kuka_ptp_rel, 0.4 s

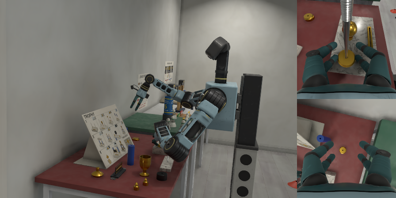R joints 58 43 -30 80 57 -93 92, 625 -338 227, 41 11 -91, 23 -97 -2, 59, tips 19 -38 131, 19 38 131, -19 38 131, -19 -39 131. L joints 30 25 -64 110 -125 49 -111, 370 -121 68, 10 -80 -60, -99 -12 0, 43, tips 19 29 131, 19 -29 131, -19 -30 131, -19 30 131. Torso joints 643. Base. Camera 12 1662 587, 25 -96 -14, -96 -26 6

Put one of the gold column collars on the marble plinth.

R: GRIP(59.5)
L: GRIP(57.7)
L: SET_thumb({thumb_x 0.0, thumb_y 8.6, thumb_z 0.1})
L: SET_index({index_x 0.0, index_y -8.9, index_z 0.0})
L: SET_middle({middle_x 0.0, middle_y -24.2, middle_z 1.8})
L: SET_ring({ring_x 0.0, ring_y 24.1, ring_z 2.0})
